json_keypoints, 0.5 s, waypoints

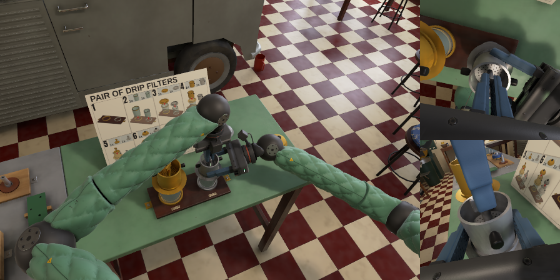R 712 156 121, 2 97 -26, 100 -3 0, 60. L 715 156 167, 0 0 -100, 18 -98 0, 5. Base. Camera 178 324 945, 60 -19 -78, -23 -97 5
{"right": {"points": [709.1, 40.4, 151.8, 672.0, 157.4, 121.0, 752.2, 155.4, 121.2]}, "left": {"points": [714.1, 155.4, 287.4, 716.8, 143.4, 167.3, 712.3, 167.8, 167.4]}, "base": [0.0, 0.0, 0.000]}

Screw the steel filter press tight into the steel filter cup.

{"right": {"points": [709.8, 39.8, 151.9, 680.0, 156.7, 121.4, 745.9, 154.9, 121.6]}, "left": {"points": [714.1, 155.8, 287.7, 706.3, 150.6, 167.6, 722.4, 162.5, 167.7]}, "base": [-0.1, 0.1, 0.001]}
